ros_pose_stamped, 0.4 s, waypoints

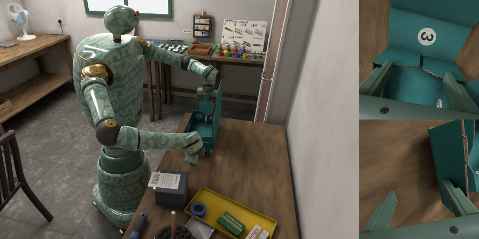R 515 -256 54, 0 60 -80, 2 80 60, 74. L 503 101 82, -2 -11 -99, 100 -1 -2, 81. Base. Camera 663 -1121 794, -21 82 -53, 97 24 0
right_pose: {position: {x: 0.5153, y: -0.2557, z: 0.0539}, orientation: {x: -0.009, y: -0.948, z: -0.317, w: 0.006}}
right_gripper: {position: 0.0739}
left_pose: {position: {x: 0.5035, y: 0.1009, z: 0.0819}, orientation: {x: 0.711, y: 0.701, z: -0.047, w: 0.033}}
left_gripper: {position: 0.0813}
base: {forward: 0.0000, left: 0.0000, turn_left: 0.000}

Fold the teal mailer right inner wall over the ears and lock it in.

right_pose: {position: {x: 0.5136, y: -0.2167, z: 0.0535}, orientation: {x: -0.014, y: -0.943, z: -0.334, w: 0.004}}
left_pose: {position: {x: 0.5052, y: 0.1020, z: 0.0720}, orientation: {x: 0.710, y: 0.702, z: -0.053, w: 0.023}}
left_gripper: {position: 0.0818}
base: {forward: 0.0002, left: 0.0000, turn_left: 0.000}
